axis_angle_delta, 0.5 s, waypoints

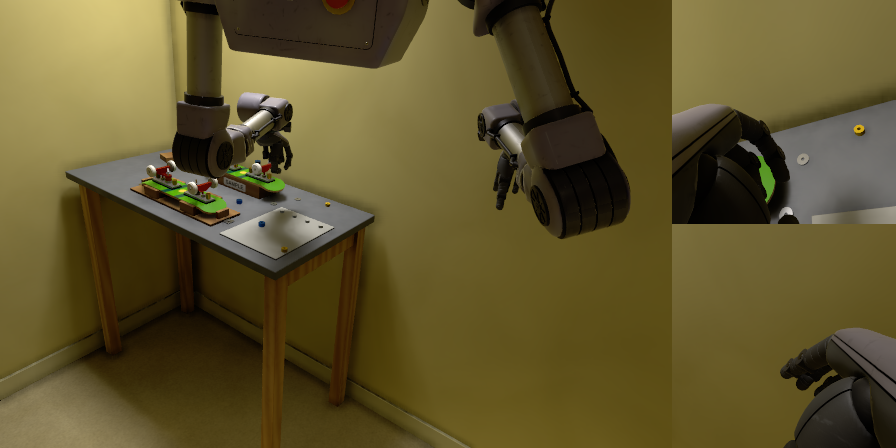R 306 -329 1006, 0 0 -100, 100 0 0, 96, tips 15 -12 123, 26 105 124, 5 106 125, -16 106 122, -40 102 103. L 424 259 911, 0 -14 -99, -99 -10 1, 14, tips 16 -26 108, 23 -67 110, 5 -44 74, -11 -40 66, -27 -38 60. Base. Camera -712 -271 1348, 86 27 -43, 33 -94 8

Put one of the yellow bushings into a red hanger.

right position: 0.0 0.0 0.0; thumb: 0.0 0.0 0.0
left position: 0.0 0.0 0.0; thumb: 0.0 0.0 0.0; index: 0.0 0.0 0.0; middle: 0.0 0.0 0.0; ring: 0.0 0.0 0.0; little: 0.0 0.0 0.0
base: -2.5 -8.9 0.0
